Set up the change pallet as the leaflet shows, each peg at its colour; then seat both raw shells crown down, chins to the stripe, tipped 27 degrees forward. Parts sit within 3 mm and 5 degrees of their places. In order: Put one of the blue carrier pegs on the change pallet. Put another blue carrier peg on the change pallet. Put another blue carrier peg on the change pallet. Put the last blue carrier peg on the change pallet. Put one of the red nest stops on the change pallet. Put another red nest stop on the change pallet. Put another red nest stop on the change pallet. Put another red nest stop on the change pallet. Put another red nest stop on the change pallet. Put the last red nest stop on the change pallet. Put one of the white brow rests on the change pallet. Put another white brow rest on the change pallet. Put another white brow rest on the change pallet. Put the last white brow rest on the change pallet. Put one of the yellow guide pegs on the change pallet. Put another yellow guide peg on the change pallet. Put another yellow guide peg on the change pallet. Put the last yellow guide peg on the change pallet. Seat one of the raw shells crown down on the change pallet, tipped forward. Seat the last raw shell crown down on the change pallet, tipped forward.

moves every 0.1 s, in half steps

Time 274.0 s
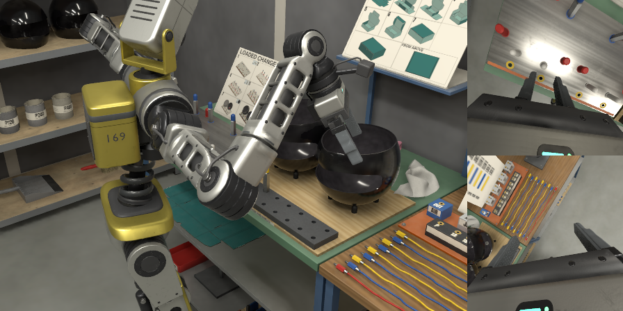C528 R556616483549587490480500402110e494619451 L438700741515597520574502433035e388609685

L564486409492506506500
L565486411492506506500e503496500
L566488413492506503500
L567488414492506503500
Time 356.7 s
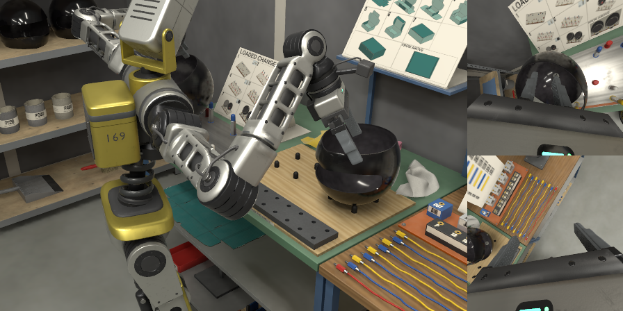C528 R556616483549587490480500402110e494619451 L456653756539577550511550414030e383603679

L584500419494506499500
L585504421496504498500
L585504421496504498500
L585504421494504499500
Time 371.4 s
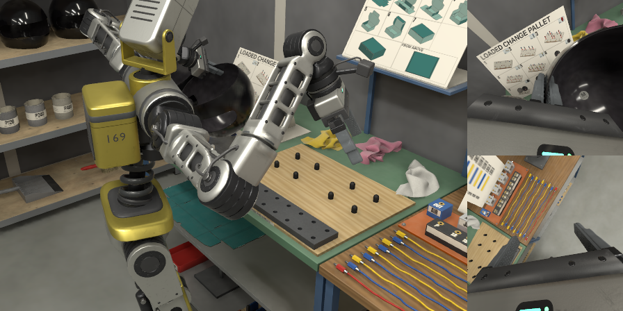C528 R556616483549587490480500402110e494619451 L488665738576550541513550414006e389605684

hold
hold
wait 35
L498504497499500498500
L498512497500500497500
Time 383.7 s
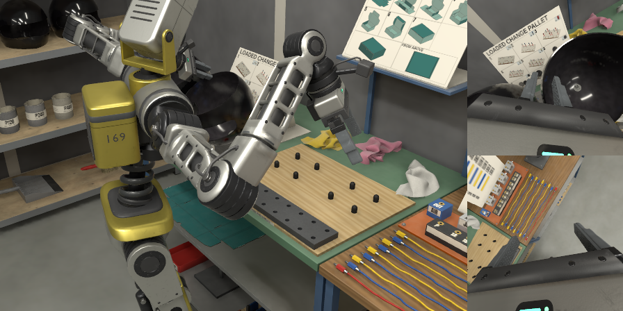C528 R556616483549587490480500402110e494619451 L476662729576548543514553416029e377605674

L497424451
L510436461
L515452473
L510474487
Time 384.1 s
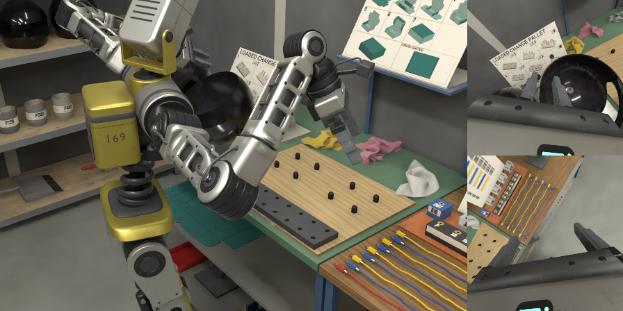C528 R556616483549587490480500402110e494619451 L476649721576548543514553416029e377592666

hold
L500500500
hold
hold
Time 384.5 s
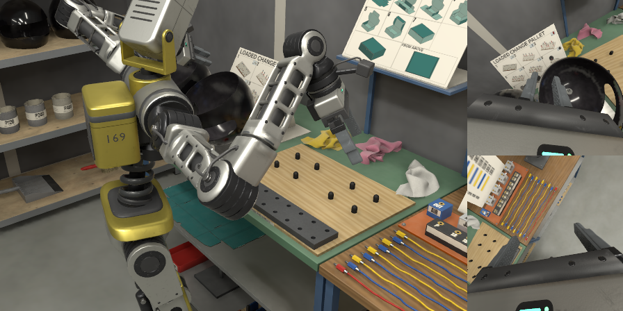C528 R556616483549587490480500402110e494619451 L477647720577548543514553416029e377591666

hold
hold
hold
hold
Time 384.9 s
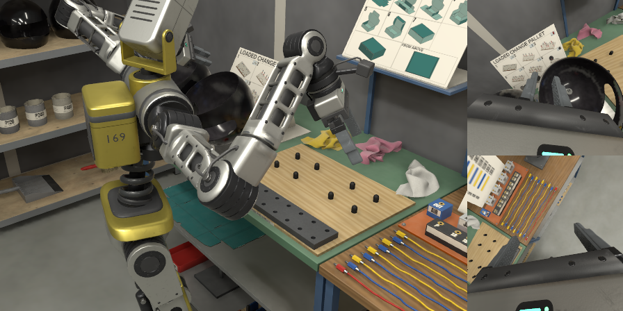C528 R556616483549587490480500402110e494619451 L477647720577548543514553416029e377591666

hold
hold
hold
hold
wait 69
done
